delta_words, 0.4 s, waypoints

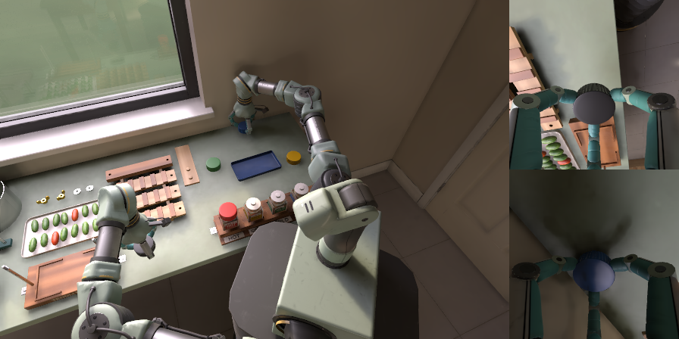R -39 900 1019, -2 100 7, -64 3 -77, 52, tips 0 -35 140, 29 16 137, -29 17 137. L -325 835 404, 1 100 -1, 63 -1 -78, 52, tips 0 34 139, 28 -18 136, -30 -18 138. Base. Camera 929, 1 76 65, 100 -1 0

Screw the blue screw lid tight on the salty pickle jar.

R right 2 up 40 near 41 tipaway 1 ccw 41 tipright 3 close 15t500517494i480489491m519489491 L up 13 near 1 tipaway 0 close 15t500483492i482510493m520513491
